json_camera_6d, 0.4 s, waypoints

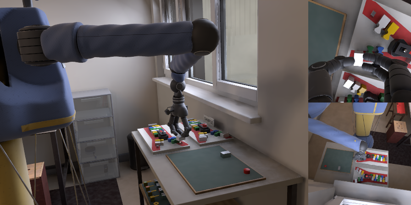R 136 171 1397, 7 97 21, -49 -15 86, 18, tips 0 -24 159, 15 17 160, -15 16 161. Camera 537, -7 -97 -21
{"arm": {"position": [0.136, 0.171, 1.397], "rotation": [-0.867, 0.163, -0.472, -0.495, -0.153, 0.855], "gripper": 0.018, "thumb": [0.000, -0.024, 0.159], "index": [0.015, 0.017, 0.160], "middle": [-0.015, 0.016, 0.161]}}

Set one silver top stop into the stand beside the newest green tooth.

{"arm": {"position": [0.137, 0.182, 1.400], "rotation": [-0.866, 0.170, -0.470, -0.495, -0.156, 0.855], "gripper": 0.003, "thumb": [0.000, -0.017, 0.156], "index": [0.015, 0.013, 0.158], "middle": [-0.015, 0.010, 0.157]}}
